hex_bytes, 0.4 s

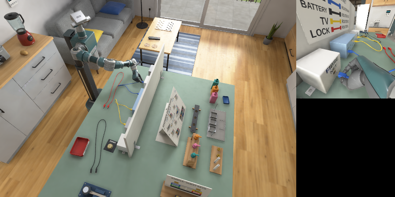R -82 1396 1272, 57 79 -24, -24 -13 -96, 2, tips 18 35 124, 18 58 126, 6 45 63, -10 43 56, -22 42 51. Base. Camera 2289, -1 80 60, 100 1 0

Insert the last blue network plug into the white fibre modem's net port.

80E8078027F480C7D4FEE800800800800800800800800800800800800800800800800800800
